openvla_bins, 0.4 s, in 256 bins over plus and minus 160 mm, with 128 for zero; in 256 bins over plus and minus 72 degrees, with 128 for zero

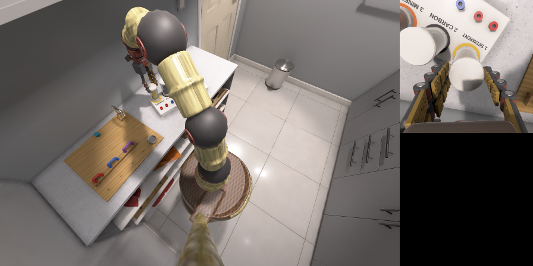R -301 -290 858, 0 45 89, -33 84 -43, 56. Base. Camera 795, 0 -45 -89

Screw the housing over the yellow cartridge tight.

128 127 128 128 142 157 129 128 128 128
